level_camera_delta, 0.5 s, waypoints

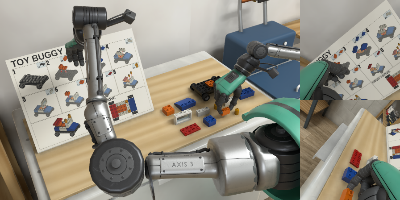R 241 707 859, -1 100 0, -89 -1 -45, 14, tips 15 27 124, 15 68 125, 6 43 68, -9 40 61, -21 39 55. L -173 475 757, 0 100 0, 47 0 -88, 96, tips 15 12 123, 21 -106 124, 4 -106 125, -13 -107 122, -28 -104 102. Base. Camera 759, -2 61 79, 100 3 0

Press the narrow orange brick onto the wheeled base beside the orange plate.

R479474561500574500486t501518495i502483495m500500497r499501497l500501498 L500500500 B500500500
